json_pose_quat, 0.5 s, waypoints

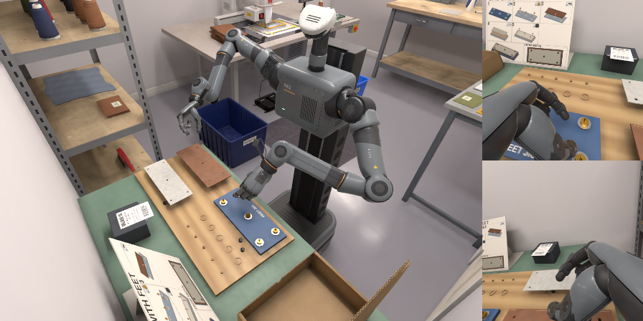R 494 -261 183, 27 72 -64, 96 -28 9, 19, tips 17 20 123, 26 69 124, 6 44 73, -13 40 65. L 515 61 87, 20 -53 -83, -90 -44 6, 18, tips 17 -22 123, 26 -70 125, 6 -44 75, -13 -40 66. Base. Camera 997 610 884, -50 -56 -66, -74 67 -1
{"right": {"position": [0.494, -0.261, 0.183], "rotation": [0.221, -0.713, -0.559, -0.361], "gripper": 0.019, "thumb": [0.017, 0.020, 0.123], "index": [0.026, 0.069, 0.124], "middle": [0.006, 0.044, 0.073], "ring": [-0.013, 0.040, 0.065]}, "left": {"position": [0.515, 0.061, 0.087], "rotation": [0.180, 0.816, -0.497, 0.234], "gripper": 0.018, "thumb": [0.017, -0.022, 0.123], "index": [0.026, -0.070, 0.125], "middle": [0.006, -0.044, 0.075], "ring": [-0.013, -0.040, 0.066]}, "base": [0.000, 0.000, 0.000]}

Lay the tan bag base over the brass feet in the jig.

{"right": {"position": [0.486, -0.344, 0.122], "rotation": [0.198, -0.763, -0.565, -0.243], "gripper": 0.020, "thumb": [0.017, 0.020, 0.124], "middle": [0.006, 0.044, 0.074]}, "left": {"position": [0.517, -0.015, 0.088], "rotation": [0.212, 0.714, -0.642, 0.181], "thumb": [0.016, -0.022, 0.123], "index": [0.025, -0.070, 0.125]}}
